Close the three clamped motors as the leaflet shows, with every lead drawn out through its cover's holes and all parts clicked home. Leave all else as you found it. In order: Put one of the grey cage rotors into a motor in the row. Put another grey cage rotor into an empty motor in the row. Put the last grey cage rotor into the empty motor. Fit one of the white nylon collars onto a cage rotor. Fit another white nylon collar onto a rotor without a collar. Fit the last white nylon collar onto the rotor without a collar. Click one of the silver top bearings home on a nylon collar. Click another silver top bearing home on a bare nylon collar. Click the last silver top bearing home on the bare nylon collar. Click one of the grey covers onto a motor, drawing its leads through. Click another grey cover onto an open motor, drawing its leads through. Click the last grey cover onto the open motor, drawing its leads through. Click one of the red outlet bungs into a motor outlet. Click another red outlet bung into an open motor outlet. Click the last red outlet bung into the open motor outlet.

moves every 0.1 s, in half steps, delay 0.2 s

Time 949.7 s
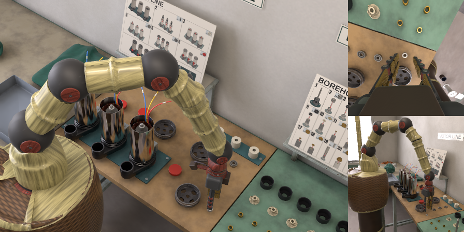C547 R539874499500600500471500404044e487714491

hold
hold
R497506499
R497516502
R496530505
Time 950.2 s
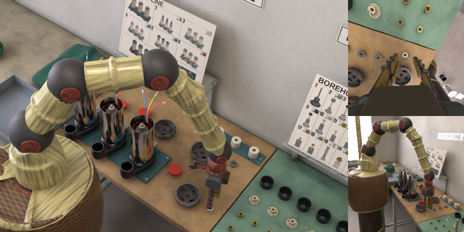C547 R538875499500600500471500404044e487715491

R497538506
R497540504
R497536502
R497526499
R497518499
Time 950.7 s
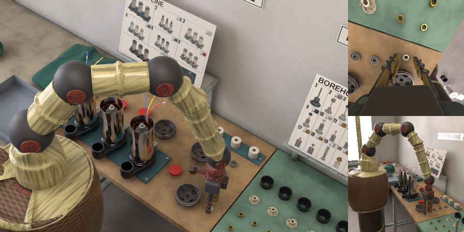C547 R538885500500600500471500404044e490723492

R497508499
hold
hold
R497496499500500500472
hold
hold
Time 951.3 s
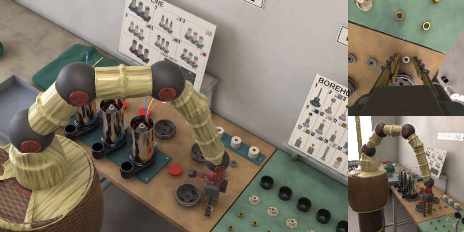C547 R538888500500600500471500404044e491725492

hold
hold
hold
hold
hold
hold
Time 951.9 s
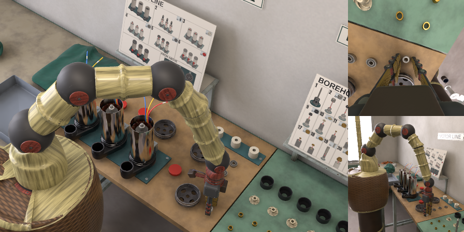C547 R538888500500600500471500404026e491725492

hold
R498496501500500500493
R498496501500500500504
hold
hold
hold
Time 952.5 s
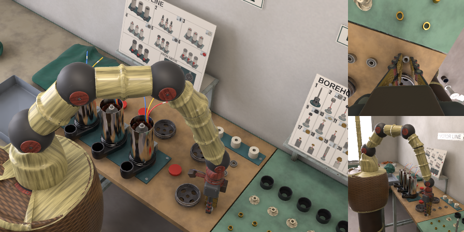C547 R538888500500600500471500404021e491725493

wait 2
R497486499
R496472500500496500500
R494450501500494500500
R490432503500492500500
R486410508500488500500
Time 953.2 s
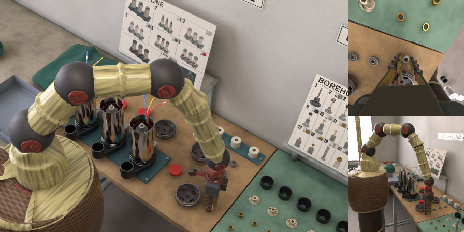C547 R538883500500600500473500404021e489721492

R477400513500484500500
R468398520500482500500
R455406530499480503500
R440416540499478503500
R429426546499478503500
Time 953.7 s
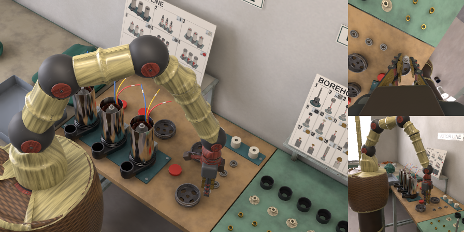C547 R531859505501600500487500401021e477701494

R422434550501480502500
R421438551501480502500
R419442552501480502500
R419444552499480503500
R418446554499478503500
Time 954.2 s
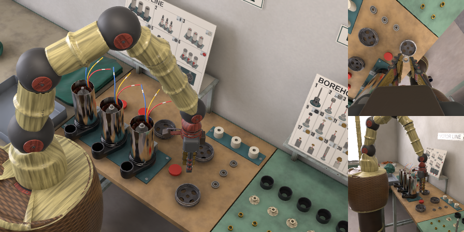C547 R510841519501600500507500400021e458685499

R419448556501478502500
R417452557502480503500
R416454558502480503500
R415458561501480502500
R416464563501478502500
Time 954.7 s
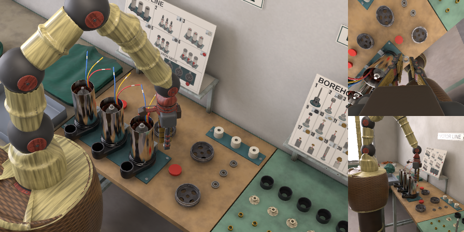C547 R491829532501600500524500403021e440674502

R414470564501478502500
R414472564502480503500
R415476565502480503500
R414480568502480503500
R414484568501480502500
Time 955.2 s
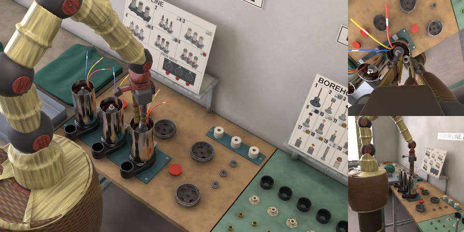C547 R469822549501600500541499409021e425669505

R414488568501478502500
R415492570502478503500
R416492572502480503500
R418492571502480503500
R417494569502478503500
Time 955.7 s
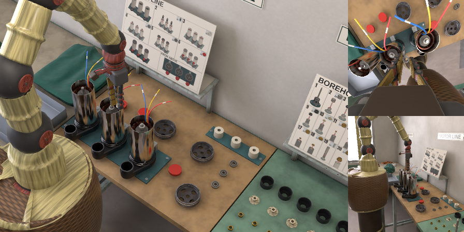C547 R445819569501600499559499419021e416668511

R418494571502480503500
R419496572501480502500
R419498572501480502500
R421500569501480502500
R430504559502482503500
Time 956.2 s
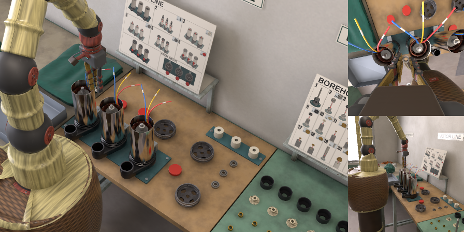C547 R424818588501600499573499432021e409670521

R444510547502486503500
R463520532502490503500
R480526518503492501500
R491526505
R497520499
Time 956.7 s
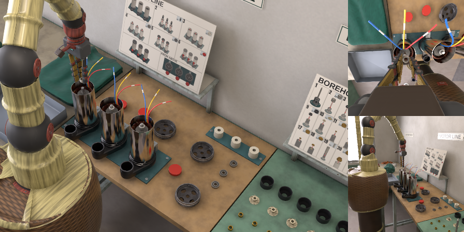C547 R414823598500600500580500440021e405675530

R498510497
hold
hold
hold
R501498497
